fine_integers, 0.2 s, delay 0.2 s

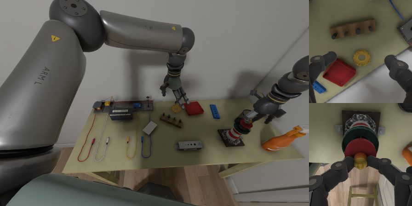R 516 -417 199, 0 0 -100, 34 -94 0, 15, tips 0 -17 145, 23 80 144, 0 15 146, -23 78 145. L 571 0 239, 1 0 -100, 55 83 0, 70, tips 0 45 145, 23 -101 131, 0 -43 147, -23 -101 130. Base. Head 10 46. Camera 135 12 641, 68 12 -72, 17 -98 0
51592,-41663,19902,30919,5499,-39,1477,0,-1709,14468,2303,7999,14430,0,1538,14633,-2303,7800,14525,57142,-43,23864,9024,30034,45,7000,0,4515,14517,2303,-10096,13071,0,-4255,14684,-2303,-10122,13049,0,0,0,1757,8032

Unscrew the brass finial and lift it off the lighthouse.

51604,-41686,19881,29986,9360,-47,1748,0,-1887,14480,2303,8077,14425,0,1695,14649,-2303,7763,14541,57152,-75,23851,9024,30036,45,6982,0,4474,14518,2303,-10331,12928,0,-4312,14687,-2303,-10333,12926,1,-3,-2,1737,8023
